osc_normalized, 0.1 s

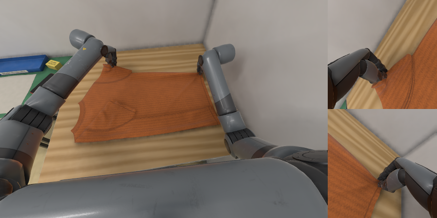R 648 -273 38, 2 0 -100, 100 2 2, 0, tips 16 39 123, 24 52 125, 6 51 126, -13 47 121. L 729 218 69, 3 8 -100, -91 41 0, 0, tips 16 -38 124, 24 -51 125, 6 -51 126, -13 -47 121. Base. Camera 117 -7 564, 50 -5 -86, -10 -99 0

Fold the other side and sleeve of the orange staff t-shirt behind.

[-0.016, -0.001, 0.019, -0.005, -0.024, 0.000, 1.00, 0.000, 0.000, 0.000, 0.000, 0.000, 0.000, 0.000, 0.000, 0.000, 0.000, 0.000, 0.000, -0.055, 0.001, 0.056, 0.017, -0.028, 0.051, 1.00, 0.000, 0.000, 0.000, 0.000, 0.000, 0.000, 0.000, 0.000, 0.000, 0.000, 0.000, 0.000, 0.000, 0.000, 0.000]
